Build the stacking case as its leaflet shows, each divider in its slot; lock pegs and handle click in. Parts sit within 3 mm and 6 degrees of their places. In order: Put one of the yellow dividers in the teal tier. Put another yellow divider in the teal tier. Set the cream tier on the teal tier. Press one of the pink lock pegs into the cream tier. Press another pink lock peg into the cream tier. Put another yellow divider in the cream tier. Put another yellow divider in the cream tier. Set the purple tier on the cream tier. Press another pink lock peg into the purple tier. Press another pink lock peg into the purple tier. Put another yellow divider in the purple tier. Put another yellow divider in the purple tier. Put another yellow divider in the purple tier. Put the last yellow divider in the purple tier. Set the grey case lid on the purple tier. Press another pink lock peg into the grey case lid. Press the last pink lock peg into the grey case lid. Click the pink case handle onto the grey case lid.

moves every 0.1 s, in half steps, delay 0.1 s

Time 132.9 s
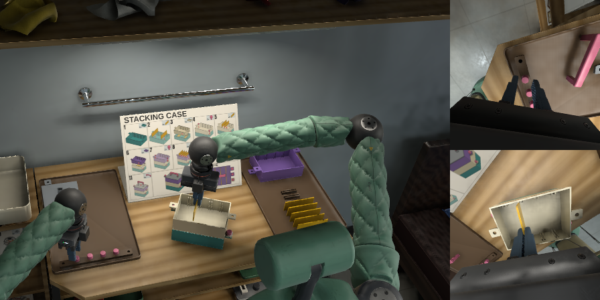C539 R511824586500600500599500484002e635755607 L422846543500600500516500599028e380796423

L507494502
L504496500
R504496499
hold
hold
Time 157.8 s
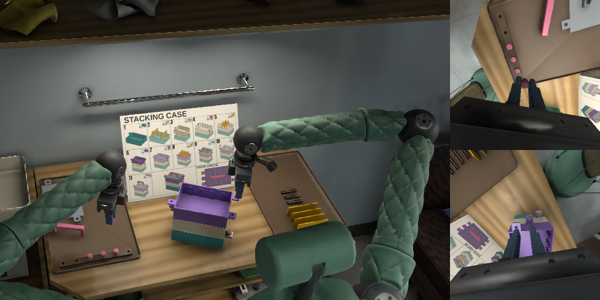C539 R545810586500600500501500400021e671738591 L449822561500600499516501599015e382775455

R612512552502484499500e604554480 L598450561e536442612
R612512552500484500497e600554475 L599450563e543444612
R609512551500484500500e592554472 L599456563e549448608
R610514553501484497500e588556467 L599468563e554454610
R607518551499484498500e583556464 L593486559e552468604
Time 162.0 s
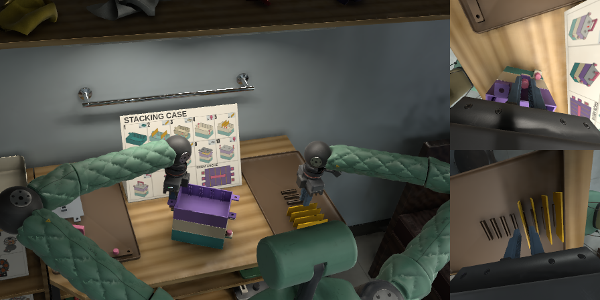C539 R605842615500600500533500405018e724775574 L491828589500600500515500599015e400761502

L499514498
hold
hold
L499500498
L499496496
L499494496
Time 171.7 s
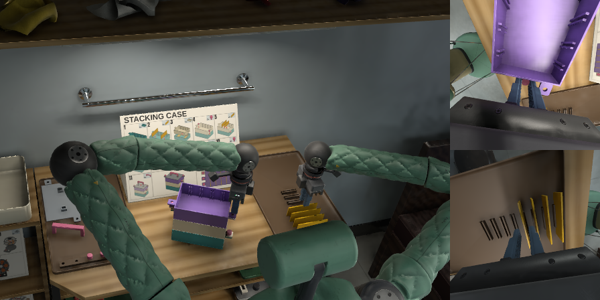C539 R605842615500600500533500405018e723775574 L541824581500600500515500599015e428745531

L499506498
L499506498
L499506498
L499506498
L499504496
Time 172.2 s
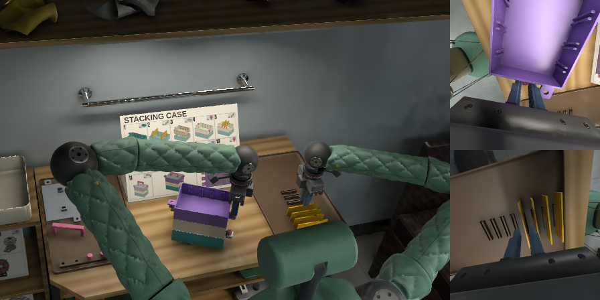C539 R605842615500600500533500405018e723775574 L541826581500600500514500599015e428746531

hold
hold
L499508498
L499514498
L499516498e506508511
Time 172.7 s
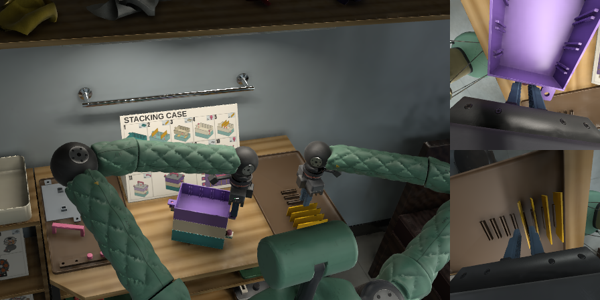C539 R605842615500600500533500405018e723775574 L541827581500600500514500599015e428746532

L499516496
L499516496
L499512496
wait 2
L499504496
L499498496
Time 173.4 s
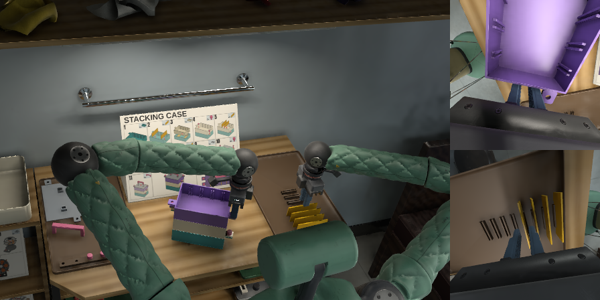C539 R605842615500600500533500405018e723775574 L541829581500600500514500599015e429746532

hold
hold
R499506498
R497518499
R497528499 L499498498
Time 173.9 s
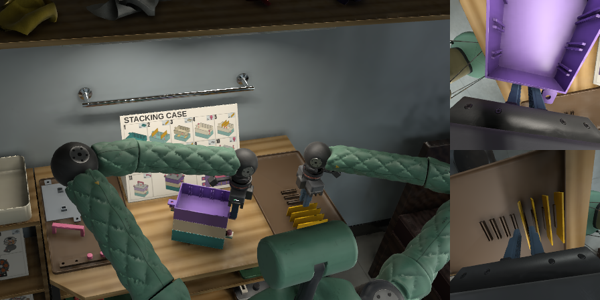C539 R605844615500600500533500405018e723775574 L541829581500600500514500599015e429747532

R499530498 L499498498500500500508
R499524498 L499500498504500499500
R499512498502500499482 L499500498506500500510
R499504496 L499502498506500500503
L499500498506500500500
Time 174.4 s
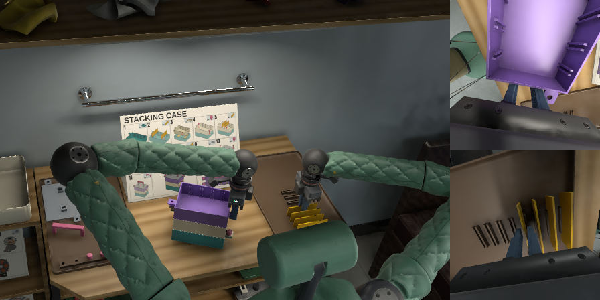C539 R605850615500600500533500405003e723777575 L541829581500600502514498599025e428746532

L499498498
L499496498502500499500
hold
hold
L499498496
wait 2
R499482498e494490502 L501482497
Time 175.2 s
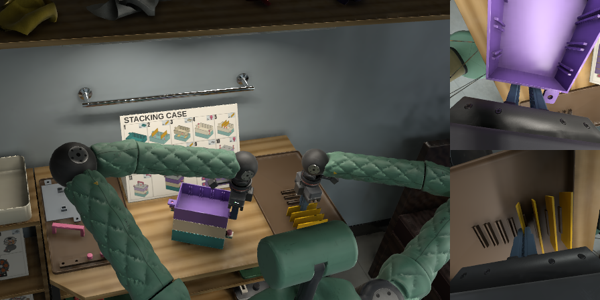C539 R605850615500600500533500405002e723778575 L541829581500600505514495599018e428746531

R497460499 L503460497
R494424496 L502428493e503474486
R487396494500498500500 L492402495500500500506e497466475
R468380489500490500500 L461396500500496500500e478474459
R447386484500484500500 L428412508499494498515e459492447
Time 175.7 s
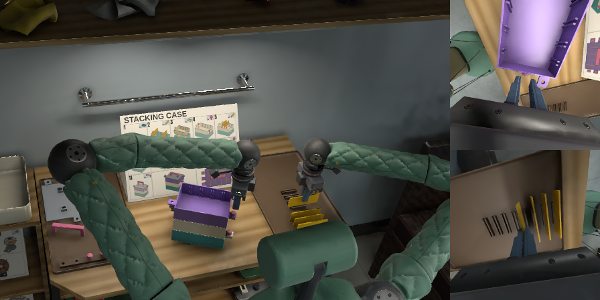C539 R604835615500600500533500406002e722772574 L541815581500600505514495599018e428740526

R419404477500476500500 L395452516499490498500e442516443
R397426471500470500500 L379490520498488501509e436534445
R385452467500464500500 L374514522498488501500e440544450
R380470464498462501500 L376522522498488501509e442544449
R376476461498462501500 L377524519500488500500e445548450
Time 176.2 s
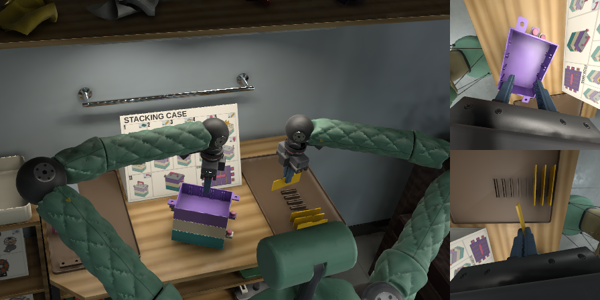C539 R581813609500600500555500417002e704756583 L514805586501600504505496600042e412744509

R378476461501462502500 L379524518500488500509e452546452
R379476463501462502500 L379524518498488501500e458544456
R379478463500462500500 L379524518499488503508e464542460
R375478464500460500500 L376524522501488502500e466542461
R377478463501462502500 L377524521500490500509e472538466
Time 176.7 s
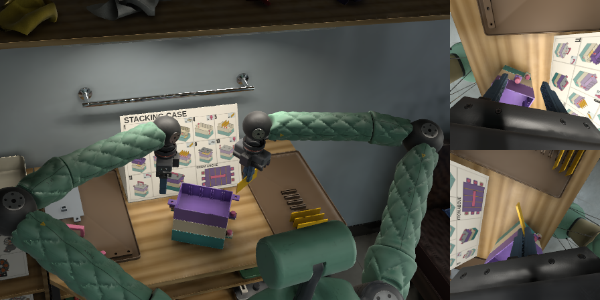C539 R546807599501600500582499443002e672746595 L479812592501600502493498600068e398755494

R381480464501462502500 L381524519498488501500e477536472
R386482464501462502500 L382522521499488503509e481534477
R398496468501468502500 L382522521501488502500e485530482
R413512473501472502500 L382522521501488502509e486530486
R439526480499480503500 L382522521501488502500e489528493
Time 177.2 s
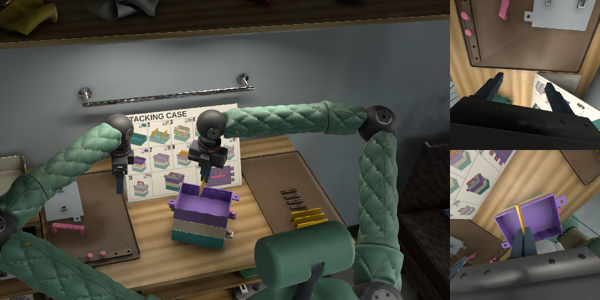C539 R513803590501600500597499475002e638743601 L444820598501600501482499598086e390764483

R465534487498488501500 L383524523499488503508e492528501
R487532494500494500500 L384528522499488503500e496524506
R497522497 L386536520501490502506e497522510
R501506497501500502500 L402550518501492502500
L422566515501492502500
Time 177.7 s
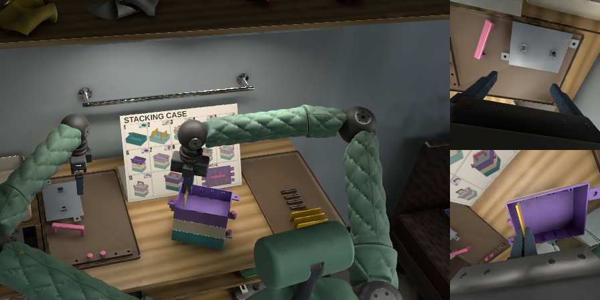C539 R503811587500600500599500486002e628747603 L411829604501600500471500596109e388771479

R504498499 L450572510501494502500
L476564505
L492544501e503514518
L500524500e503510520
R504496499 L504508499500500500500e503510520
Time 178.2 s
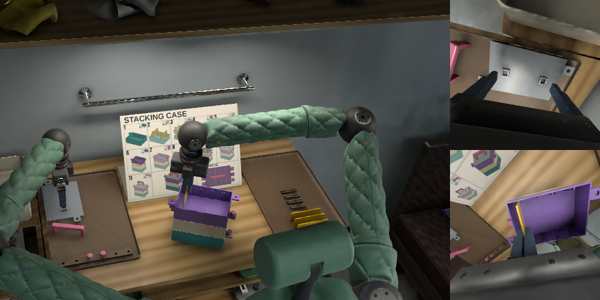C539 R502812587500600500599500486002e628747603 L398847607500600500467500595109e386778481

hold
hold
hold
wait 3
R506498500 L506494500
hold
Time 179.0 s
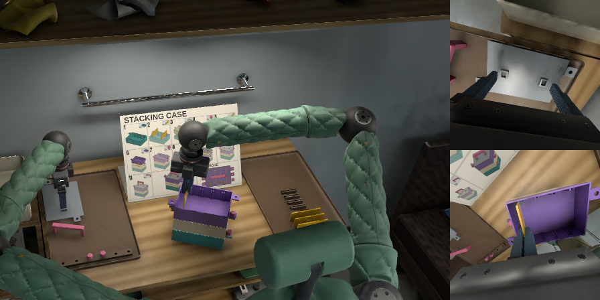C539 R503812587500600500599500486002e628747603 L398848607500600500467500595109e386778481

hold
hold
hold
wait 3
R504500499
R504502499
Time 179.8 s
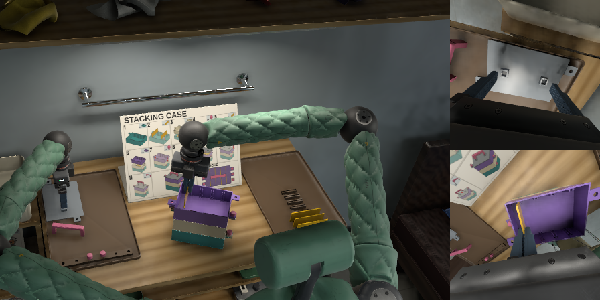C539 R503812587500600500599500486002e628747603 L398848607500600500467500595109e386778481

R504502499
R502504499
R501506497
R501506497
R504506499
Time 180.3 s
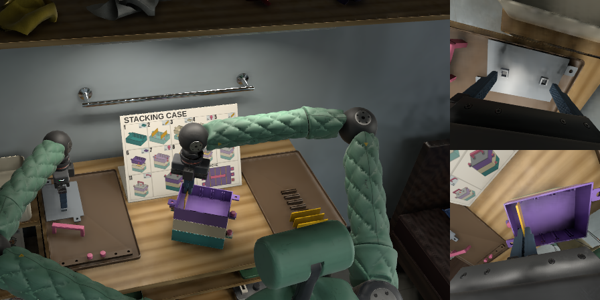C539 R503814587500600500599500486002e628748604 L398848607500600500467500595109e386778481

R504506499
R502506499
R502504499
hold
hold
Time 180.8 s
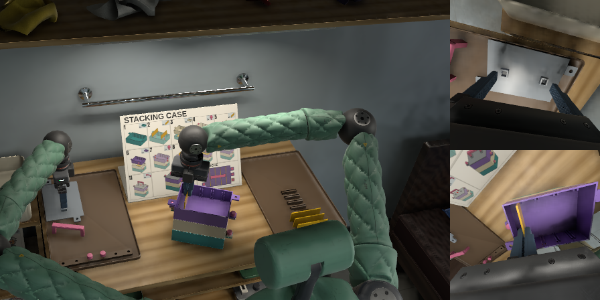C539 R503816587500600500599500486002e628749604 L398848607500600500467500595109e386778481

hold
R502508499
R502520499
R503528497
R503528497
R502522499
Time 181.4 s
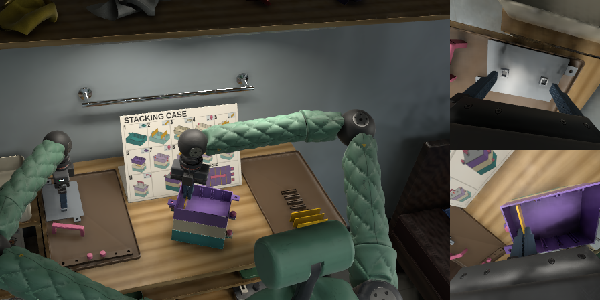C539 R503820587500600500599500486002e628751605 L398848607500600500467500595109e386778481

R502512499500500500514
R503504497
hold
hold
hold
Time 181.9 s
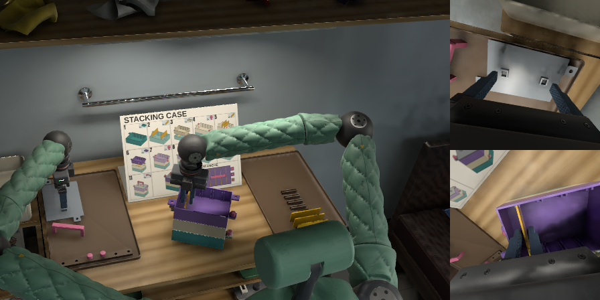C539 R503824587500600500599500486016e627753606 L398848607500600500467500595109e386778481

hold
hold
R502482499
R504462500e496488495
R518434502500504500500e511474489
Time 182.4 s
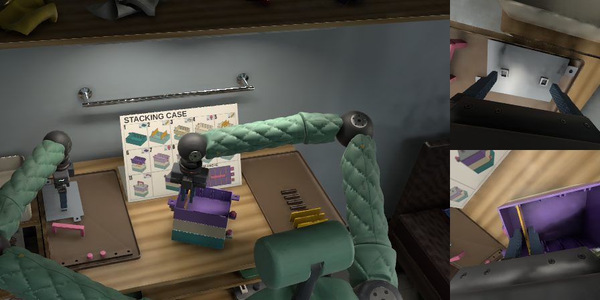C539 R503822587500600500599500486016e627753606 L398848607500600500467500595109e386778481

R538418505500510500500e532470488
R573434513500522500500e566478488
R607466522500532500500e596492489
R624490528500536500500e613506489
R623504526500536500500e611514488
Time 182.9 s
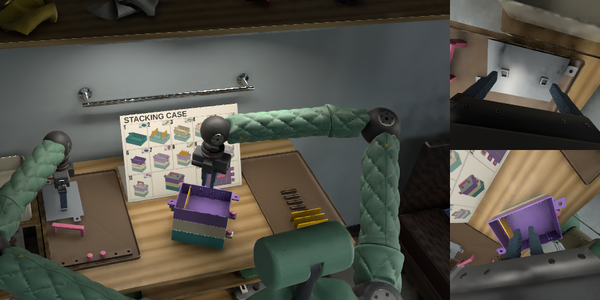C539 R522807591500600500594500467016e645745601 L398848607500600500467500595109e386778481

R620512523500536500500e609518484
R623512524499538498500e609522478
R623512524499538498500e609524472
R623512524500536500500e608530468
R625512525500538500500e610534463
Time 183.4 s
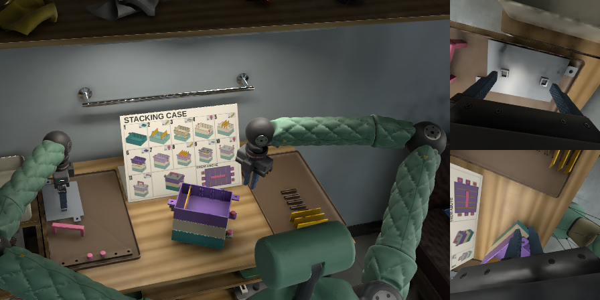C539 R555811598500600500577500436016e679749594 L398848607500600500467500595109e386778481

R625512525499538498500e604536458
R626514527499538498500e602542453
R623516526500536500500e598544448
R620530523502534499500
R608548521501532497500
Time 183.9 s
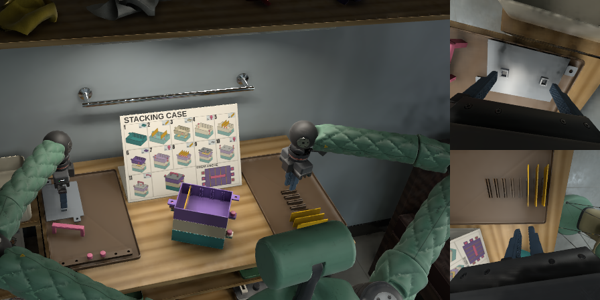C539 R589816605499600500550500413016e711759579 L398848607500600500467500595109e386779481

R586574519499526498500 L502498499
R556584511500516500500e534548483
R534582506500510500500e517534494
R516566503
R506542498502502499500
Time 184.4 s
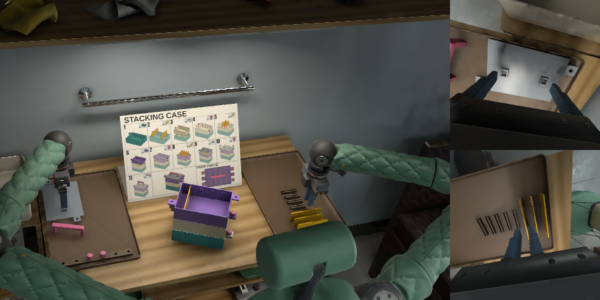C539 R607837609499600500533500406016e727773570 L399848607500600500467500595109e386779481

R503526497
R501510497
hold
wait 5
R500498500
hold
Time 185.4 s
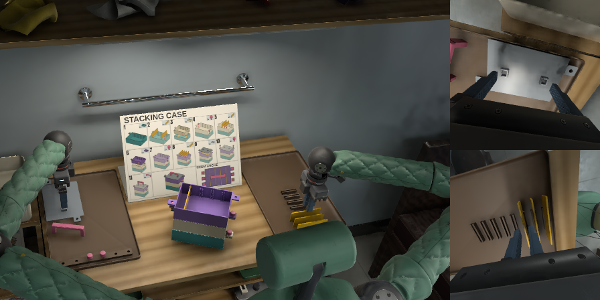C539 R607842609500600500532500405016e727776570 L399848607500600500467500595109e386778481

hold
hold
R501508497
R502520499
R502528499
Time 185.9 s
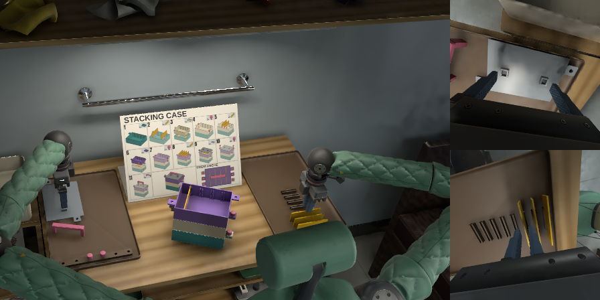C539 R607844609500600500532500405016e727776570 L399848607500600500467500595109e386778481

R502530499
R501524497
R501512497
Re488494509
hold
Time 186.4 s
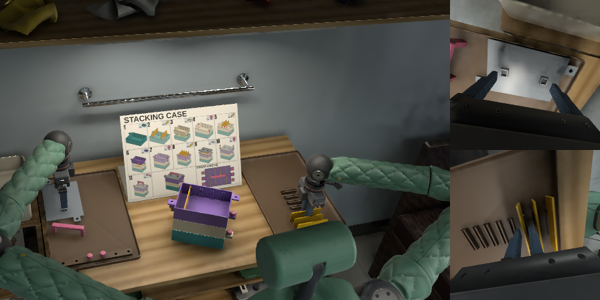C539 R607850609500600500532500405016e727779571 L399848607500600500467500595109e386778481

R500498500
R500500500500500500484
hold
hold
R501496497
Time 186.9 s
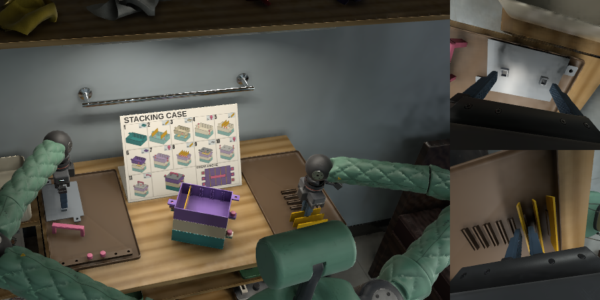C539 R607850609500600500532500405004e727778571 L399848607500600500467500595109e386778481

hold
hold
hold
R502482499
R501462497
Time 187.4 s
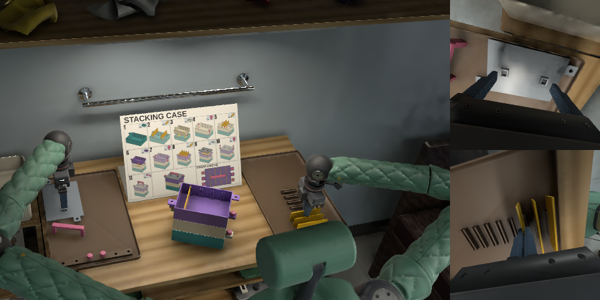C539 R607850609500600500532500405002e727778571 L399848607500600500467500595109e386778481

R492434497500498500500
R481410494500494500500e476462511
R455400487500484500500e456446525
R430408479500476500500e436444541
R409424475499470498500e418442555
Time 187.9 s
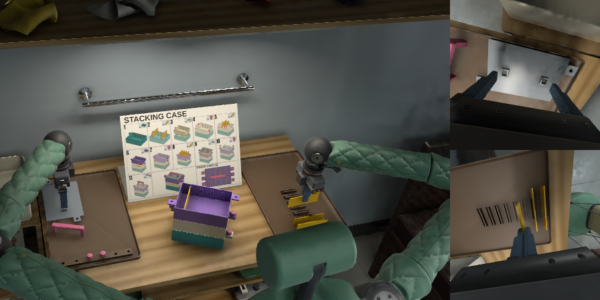C539 R599829607500600500541500409002e723770572 L399848607500600500467500595109e386779481

R398442473500466500500e404446558
R389450472498464501500e396450559
R388454470498462501500e391456556
R390458469501462502500e391460550
R388458470501462502500e387464547
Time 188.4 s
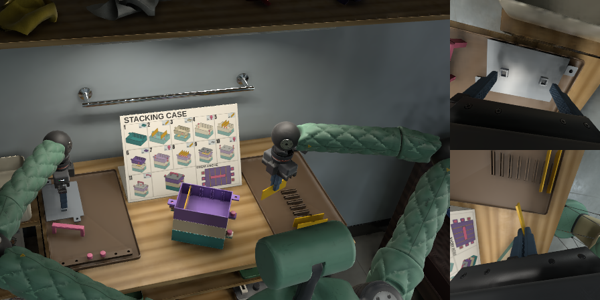C539 R570814600501600500569499427002e698755586 L398848607500600500467500595109e386779481

R391458471501464502500e385470541
R391458471501464502500e384474538
R390458469500462500500e380476533
R390458469498462501500e378480527
R391466471499462503500e381490524
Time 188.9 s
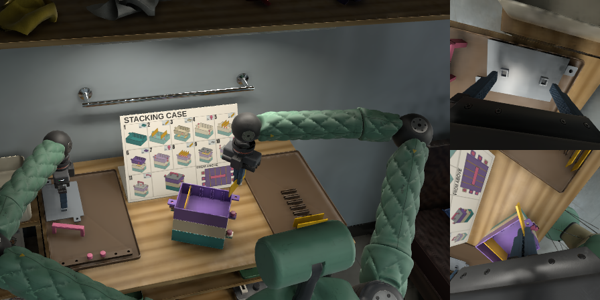C539 R538803592501600500590499456002e667744596 L398848607500600500467500595109e386778481

R395478471501464502500e383498523
R412508476501470502500e399512521
R430534479501476502500
R459546488501486502500
R483546494501494502500
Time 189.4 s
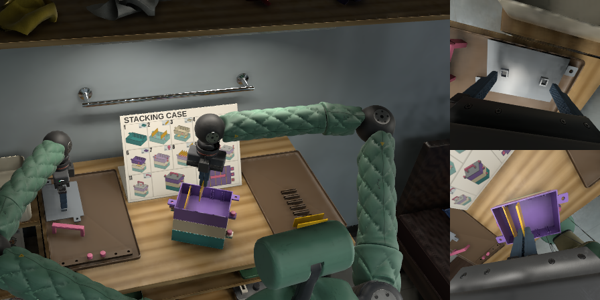C539 R513805586501600500599499483002e640743601 L398848607500600500467500595109e386778481

R497534497
R501520497500498500500
hold
R502500499
hold
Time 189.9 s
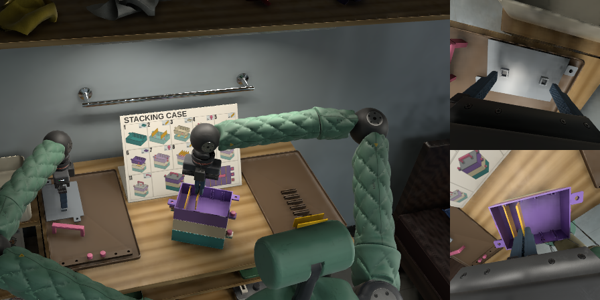C539 R512812585500600500599500486002e636747603 L398848607500600500467500595109e386778481

R504498499
hold
hold
hold
hold
hold
R504496499
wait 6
R504498499
R502500499
R502502499
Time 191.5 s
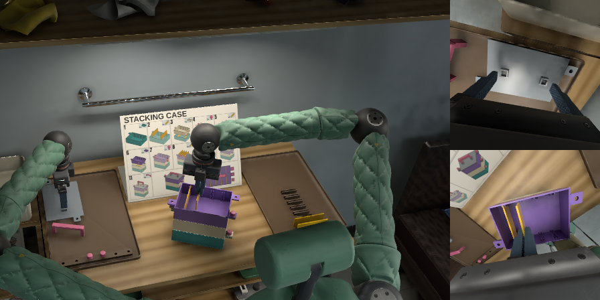C539 R512812585500600500599500486002e637747603 L398848607500600500467500595109e386778481

R502504499
R504504499
R504506499e493506503
R504506499
R502504499
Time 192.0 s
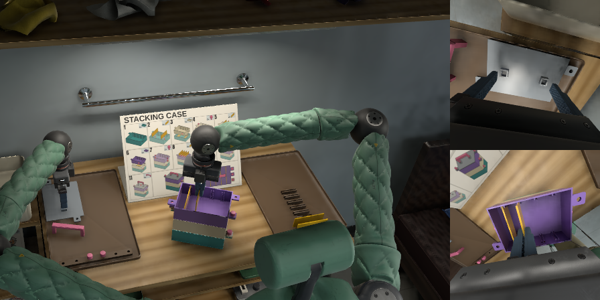C539 R512814586500600500599500486002e637748603 L398848607500600500467500595109e386778481

R502504499
R501506497
R501506497
hold
hold
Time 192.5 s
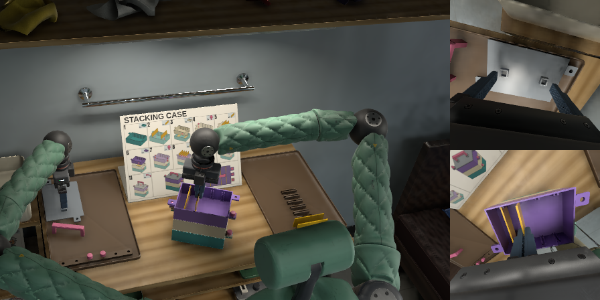C539 R512816586501600500599499486002e636749604 L398848607500600500467500595109e386778481

R504496499
hold
R502502499
R502514499
R502524499
R503530497
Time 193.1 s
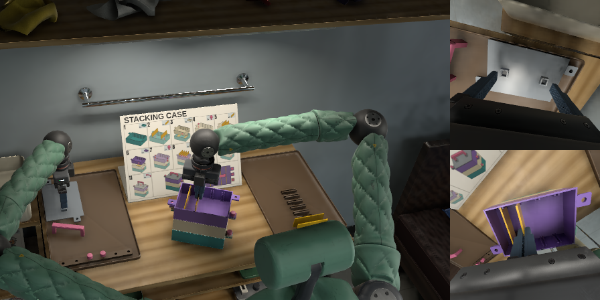C539 R512818586500600500599500486002e636750604 L398848607500600500467500595109e386778481

R503528497
R504518499
R502508499501500502514
hold
R502498499500500500500
